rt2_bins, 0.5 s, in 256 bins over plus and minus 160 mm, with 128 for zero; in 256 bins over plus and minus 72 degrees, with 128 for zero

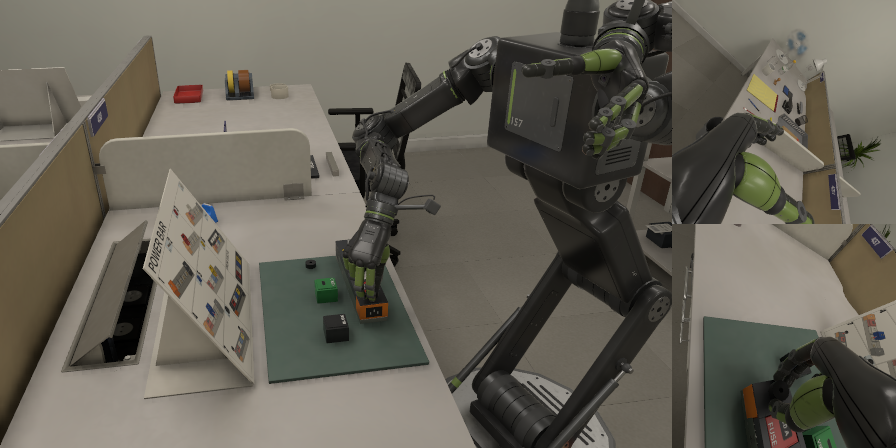R 451 -14 77, 0 0 -100, 81 59 0, 20, tips 15 29 124, 24 64 126, 7 64 126, -10 42 59, -22 41 54. L 421 369 557, 99 -6 -14, -1 -94 34, 96, tips 15 12 123, 21 -106 124, 4 -106 125, -13 -107 122, -28 -104 102. Base. Camera 929 848 734, -37 -81 -46, -90 43 -1

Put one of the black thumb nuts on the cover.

0 128 127 129 128 128 47 243 129 137 126 128 124 127 127 124 126 128 128 127 128 128 127 128 129 128 128 128 128 0 128 128 128 128 128 128 128 128 128 128 128 128 128 128 128 128 128 128
